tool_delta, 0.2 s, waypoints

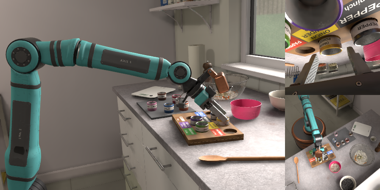R 270 352 996, 69 71 -15, 22 0 98, 60. Camera 410, -2 25 97, 100 7 0

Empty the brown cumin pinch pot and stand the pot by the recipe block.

R494524468499500499500
